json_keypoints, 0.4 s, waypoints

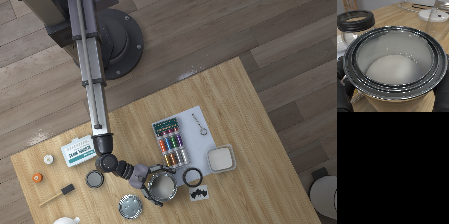R 13 -948 824, 64 -67 -38, -72 -69 0, 115, tips 19 -63 147, 18 68 148, -18 68 147, -18 -64 147. Camera 75 -877 2164, 5 14 -99, 91 -41 -1
{"arm": {"points": [-63.3, -867.2, 869.3, 62.3, -900.9, 823.5, -35.7, -994.4, 824.0], "thumb": [19.1, -63.0, 147.2], "index": [18.4, 68.4, 148.0], "middle": [-18.4, 67.7, 147.1], "ring": [-18.4, -64.1, 146.9]}}

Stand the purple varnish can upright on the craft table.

{"arm": {"points": [-68.4, -861.6, 869.1, 61.0, -891.5, 823.5, -44.6, -992.5, 824.1], "thumb": [18.1, -73.6, 146.5], "index": [18.4, 78.5, 145.2], "middle": [-18.4, 74.2, 147.1], "ring": [-18.4, -74.4, 146.7]}}
